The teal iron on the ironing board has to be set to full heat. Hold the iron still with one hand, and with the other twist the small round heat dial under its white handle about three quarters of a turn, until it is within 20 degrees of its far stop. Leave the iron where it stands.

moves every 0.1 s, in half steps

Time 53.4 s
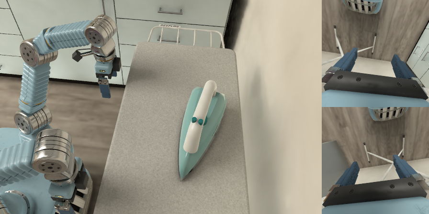C551 R447684326500600500512500599094e377664322 L459684427500600500512500599094e395666452

R498498499 L498498499
R498492499 L498492499
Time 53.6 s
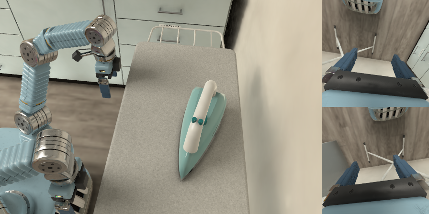C551 R447684326500600500512500599094e377664322 L459684427500600500512500599094e395666452

R498482499e502484501 L498480499e502484499
R499464502e500466500 L498464499e500466500
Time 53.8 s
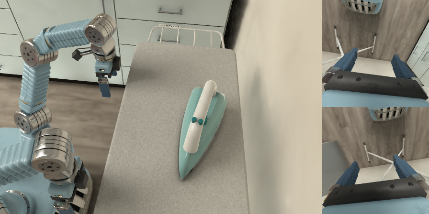C551 R447682326500600500512500599094e378664322 L459682427499600500512500599094e395666452

R498448501e502452501 L498448499e500452500
R498438499e509452505 L498438501e504452493
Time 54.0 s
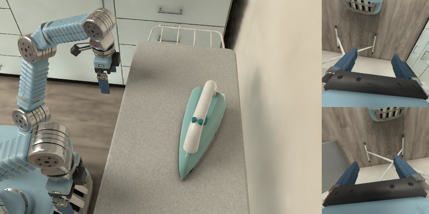C551 R447677326500600500512500599094e378659322 L458677427500600500512500599094e395661452

R498440499e509454506 L499440502e505452491
R498444499e505452503 L500444500e503452497
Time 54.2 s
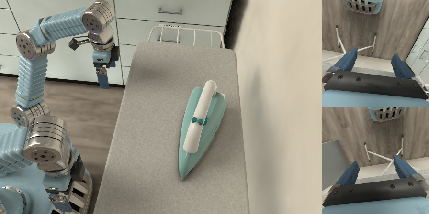C551 R447671326500600500512500599094e379655323 L459671427500600500512500599094e396656451

R498450501e500452500 L498450499e502452501
R498452499e500452500 L498452499e501452502
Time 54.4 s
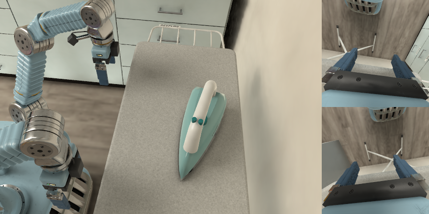C551 R447666326500600500512500599094e378650323 L459667427500600500511500599094e396652451

R498450499e500452500 L498450499e501452502
R498450499e500452500 L498450501e501454502
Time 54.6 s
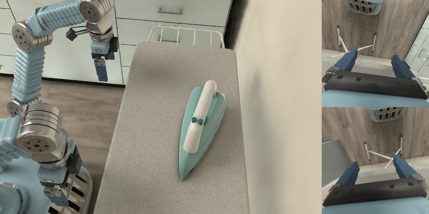C551 R447662326500600500512500599094e378646323 L459662427500600500512500599094e396647451

R498456499e497452497 L498456501e498452506
R498470499e493460494 L498470501e494460507
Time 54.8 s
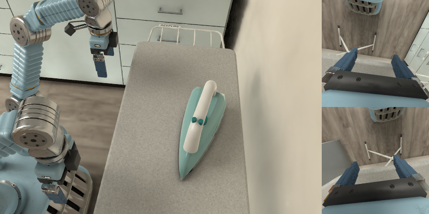C551 R447658326500600500512500599094e378641323 L458659427500600500512500599094e395643452

hold
hold
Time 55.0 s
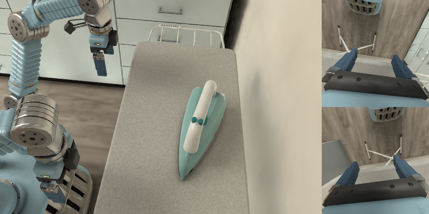C551 R447657326500600500512500599094e377638322 L458658427500600500512500599094e395640452

hold
hold
hold
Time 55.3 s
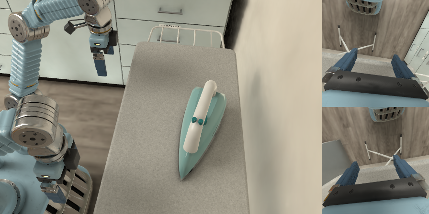C551 R447657326500600500512500599094e377638322 L458658427500600500512500599094e395640452

R501492502504504493460 L503496490491492502460
R507486504510510484500 L508494479483482502500
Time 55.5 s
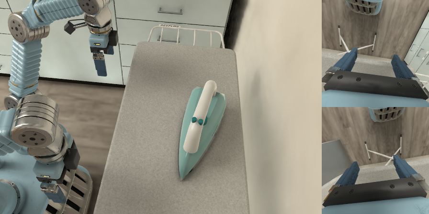C551 R447657326501600501512499599092e377638322 L459658426499600498510502599092e395640452

R514478504519516476500 L513492466474472503500
R520474503526520474500 L517490459467464506500
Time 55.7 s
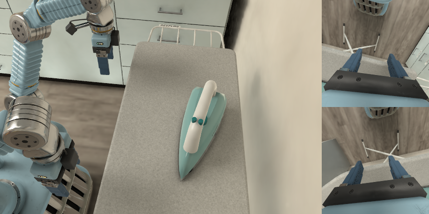C551 R448656327508599506517493598063e375638320 L460657424499600491502509600063e396640452

R528472503534524474500 L523488452463458507500
R536472503539524477500 L526486449459456508500
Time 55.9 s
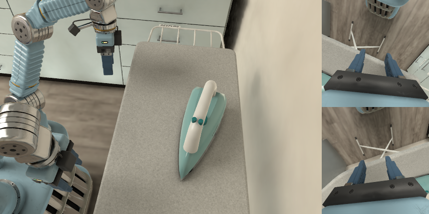C551 R451653327518597515523482596054e372638317 L462657419498598479488521597054e398641452

R545472504544524481500 L528486443457454507500
R548472505547522488500 L530484442457454507500
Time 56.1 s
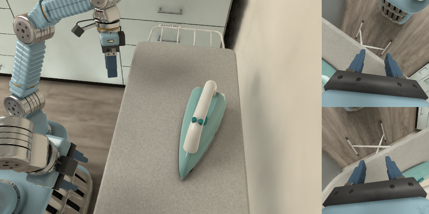C551 R455651327526593527529466590054e372638316 L465656414500594465473533590054e399641452

R553476504549520496500 L532484442457454507500
R557480505551518503500 L536482443457452507500
